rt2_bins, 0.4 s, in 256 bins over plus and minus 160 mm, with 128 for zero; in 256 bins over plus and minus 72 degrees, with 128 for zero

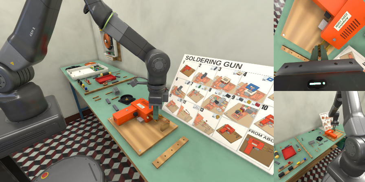R 479 -378 66, 0 0 -100, 75 66 0, 8. Base. Camera 179 -667 402, 52 72 -47, 79 -61 -5

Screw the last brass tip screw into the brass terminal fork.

0 128 126 128 128 128 128 255 128 128 128
